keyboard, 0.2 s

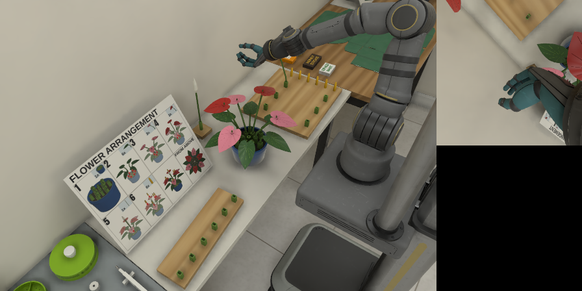R 34 666 1041, -80 -8 60, -13 99 -4, 17, tips 12 24 104, 18 54 106, 3 54 105. Base. Camera 980, -5 74 67, 100 7 0

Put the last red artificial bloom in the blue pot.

> d23 f10 w24 k1 q1 l3 x1
